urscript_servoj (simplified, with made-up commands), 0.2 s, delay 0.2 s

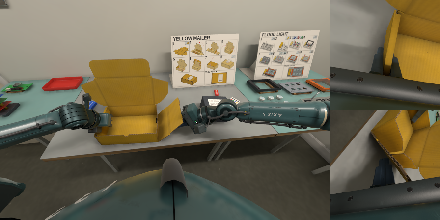R joints 84 47 -106 114 -78 22 -111, 416 -17 860, 12 79 -60, 25 56 79, 0. L joints 46 70 -64 129 39 -72 68, 437 287 826, 54 6 -84, 10 -99 0, 9. Torso joints 332. Base. Head 3 46. Camera 109 4 1261, 70 4 -72, 5 -100 0
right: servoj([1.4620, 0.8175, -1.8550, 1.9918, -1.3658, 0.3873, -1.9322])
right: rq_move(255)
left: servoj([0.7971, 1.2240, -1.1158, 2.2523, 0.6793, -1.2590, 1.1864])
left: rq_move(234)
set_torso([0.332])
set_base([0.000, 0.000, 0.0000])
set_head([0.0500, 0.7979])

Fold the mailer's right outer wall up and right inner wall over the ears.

right: servoj([1.3775, 0.7436, -1.6656, 1.8471, -1.1032, 0.6285, -2.3525])
left: servoj([0.7847, 1.2271, -1.1228, 2.2544, 0.6460, -1.2387, 1.1913])
left: rq_move(255)
set_base([0.000, 0.000, -0.0002])
set_head([0.0487, 0.7976])
